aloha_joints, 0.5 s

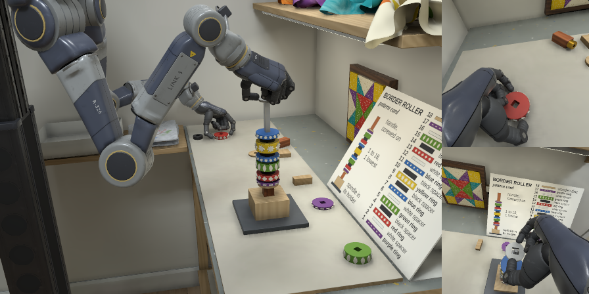R joints 26 29 -17 114 28 -98 29, 500 -185 289, 10 46 -88, 98 -21 0, 19, tips 17 23 107, 17 69 108, 6 44 67, -10 41 59, -21 41 54. L joints 84 20 -52 72 56 -60 -24, 463 393 16, 12 -45 -88, -97 -25 0, 39, tips 15 -9 116, 15 -84 116, 6 -44 74, -10 -41 66, -22 -39 60. Torso joints 647. Base. Camera 290 -1111 544, 10 93 -35, 99 -13 -5
[1.462, 0.350, -0.907, 1.254, 0.977, -1.050, -0.415, 0.41, 0.015, -0.009, 0.116, 0.015, -0.084, 0.116, 0.006, -0.044, 0.074, -0.010, -0.041, 0.066, -0.022, -0.039, 0.060, 0.454, 0.514, -0.297, 1.998, 0.483, -1.717, 0.506, 0.20, 0.017, 0.023, 0.107, 0.017, 0.069, 0.108, 0.006, 0.044, 0.067, -0.010, 0.041, 0.059, -0.021, 0.041, 0.054, 0.647, 0.000, 0.000, 0.000]

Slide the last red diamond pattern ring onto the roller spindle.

[1.462, 0.349, -0.907, 1.254, 0.977, -1.049, -0.415, 0.41, 0.015, -0.009, 0.116, 0.015, -0.084, 0.116, 0.006, -0.044, 0.074, -0.010, -0.041, 0.066, -0.021, -0.039, 0.059, 0.473, 0.336, -0.310, 1.960, 0.435, -1.538, 0.393, 0.16, 0.017, 0.024, 0.106, 0.017, 0.065, 0.106, 0.006, 0.044, 0.067, -0.010, 0.041, 0.060, -0.021, 0.041, 0.053, 0.647, 0.000, 0.000, 0.000]
